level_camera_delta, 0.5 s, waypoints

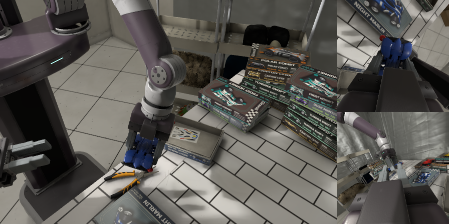R -276 465 392, 97 -18 14, 17 16 -97, 27. L -70 535 445, -28 94 -19, -95 -25 21, 58. Camera 670, -1 67 74, 100 1 0

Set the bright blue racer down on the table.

R500500500 L536523513510535479490
